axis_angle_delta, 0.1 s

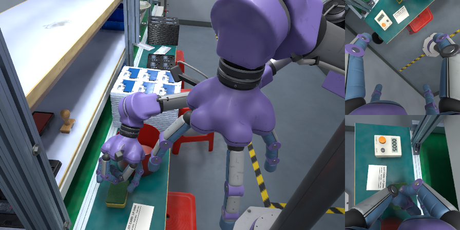R 852 -304 112, 46 32 -83, 21 -95 -25, 24, tips 0 37 114, -20 1 133, 0 80 179, -67 0 179. L 736 -47 436, 0 0 -100, -50 -87 0, 195, tips 0 110 179, 110 0 179, 0 -110 179, -110 0 179. Camera 982 143 778, -47 -63 -62, -84 54 8

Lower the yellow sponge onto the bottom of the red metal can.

right position: -0.3 -0.2 -1.0; rotation: 0.25 0.96 0.09 3.5; gripper: 2.6; thumb: 0.0 -0.3 0.8; index: -0.6 -0.1 -1.5; middle: 0.0 0.0 0.0; ring: 0.0 0.0 0.0
left position: 0.0 0.0 0.0; rotation: -0.58 0.78 -0.24 0.1
